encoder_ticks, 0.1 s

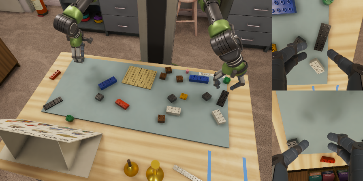R joints 12 0 80 -14 -110 -21, 400 -320 106, 13 -4 -99, 98 14 12, 37, tips 0 -27 144, 12 28 145, -12 28 145. L joints 18 2 77 -40 -65 -103, 454 407 107, -1 0 -100, 14 99 0, 40, tips 0 28 144, 12 -29 146, -12 -29 146. Torso joints 805. Base. Camera 1065 198 816, -57 -20 -80, -24 97 -6
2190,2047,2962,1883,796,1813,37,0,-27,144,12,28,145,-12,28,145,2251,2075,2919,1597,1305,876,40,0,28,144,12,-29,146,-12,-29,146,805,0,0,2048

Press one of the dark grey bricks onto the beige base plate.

2275,2036,2929,1823,806,1707,47,0,-33,145,12,32,147,-12,32,147,2213,2041,2924,1638,1453,718,43,0,33,145,12,-31,147,-12,-31,147,805,0,0,2048
